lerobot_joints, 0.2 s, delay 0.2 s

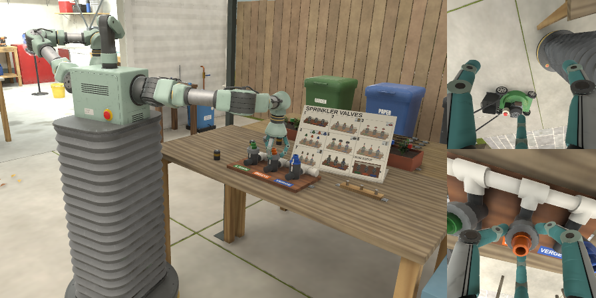R joints 61 90 -69 87 -116 97 -92, 349 -614 93, 1 5 -100, -51 -86 -5, 51, tips 0 -33 146, 29 17 146, -30 17 146. L joints -10 116 26 121 -95 107 -86, 334 385 313, 0 0 -100, 0 -100 0, 142, tips 0 82 147, 71 -41 147, -71 -41 147. Torso joints 402. Base. Camera -1132 -1144 644, 84 44 -32, 47 -88 2
{"right_j1.pos": 60.5, "right_j2.pos": 89.9, "right_j3.pos": -69.0, "right_j4.pos": 87.2, "right_j5.pos": -116.3, "right_j6.pos": 97.1, "right_j7.pos": -91.9, "right_grip.pos": 36, "right_thumb_x.pos": 0.0, "right_thumb_y.pos": -32.6, "right_thumb_z.pos": 145.8, "right_index_x.pos": 29.4, "right_index_y.pos": 16.6, "right_index_z.pos": 145.6, "right_middle_x.pos": -29.8, "right_middle_y.pos": 16.9, "right_middle_z.pos": 146.1, "left_j1.pos": -9.8, "left_j2.pos": 116.3, "left_j3.pos": 25.8, "left_j4.pos": 120.6, "left_j5.pos": -94.7, "left_j6.pos": 107.5, "left_j7.pos": -85.8, "left_grip.pos": 100, "left_thumb_x.pos": 0.0, "left_thumb_y.pos": 82.0, "left_thumb_z.pos": 146.6, "left_index_x.pos": 71.1, "left_index_y.pos": -41.1, "left_index_z.pos": 146.5, "left_middle_x.pos": -71.1, "left_middle_y.pos": -41.0, "left_middle_z.pos": 146.5, "t1.pos": 401.5, "forward.pos": 0.0, "left.pos": 0.0, "turn_left.pos": 0.0}

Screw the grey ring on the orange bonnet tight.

{"right_j1.pos": 59.0, "right_j2.pos": 89.5, "right_j3.pos": -67.1, "right_j4.pos": 86.7, "right_j5.pos": -116.6, "right_j6.pos": 98.4, "right_j7.pos": -37.5, "right_grip.pos": 26, "right_thumb_x.pos": 0.0, "right_thumb_y.pos": -11.7, "right_thumb_z.pos": 137.4, "right_index_x.pos": -0.5, "right_index_y.pos": 1.6, "right_index_z.pos": 131.9, "right_middle_x.pos": -0.2, "right_middle_y.pos": 1.2, "right_middle_z.pos": 131.8, "left_j1.pos": -9.6, "left_j2.pos": 116.2, "left_j3.pos": 25.7, "left_j4.pos": 120.7, "left_j5.pos": -94.7, "left_j6.pos": 107.6, "left_j7.pos": -85.8, "left_grip.pos": 100, "left_thumb_x.pos": 0.0, "left_thumb_y.pos": 82.0, "left_thumb_z.pos": 146.6, "left_index_x.pos": 71.1, "left_index_y.pos": -41.1, "left_index_z.pos": 146.5, "left_middle_x.pos": -71.1, "left_middle_y.pos": -41.0, "left_middle_z.pos": 146.5, "t1.pos": 401.5, "forward.pos": -0.1, "left.pos": -0.1, "turn_left.pos": 0.0}
